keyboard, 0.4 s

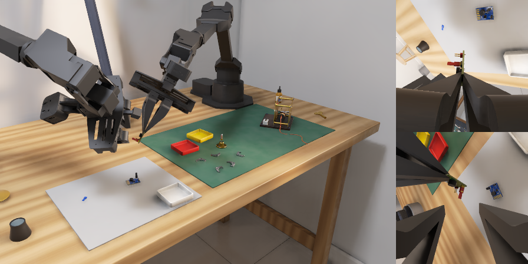R -152 280 634, 12 74 66, 2 66 -75, 34. L -112 284 668, -37 72 -58, 87 49 6, 0. Camera 420, 0 40 92, 100 -1 0

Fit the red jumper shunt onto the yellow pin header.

R> d6 r14 s6 k15 q3 l6 L> d11 r1 s12 i1 j14 x1
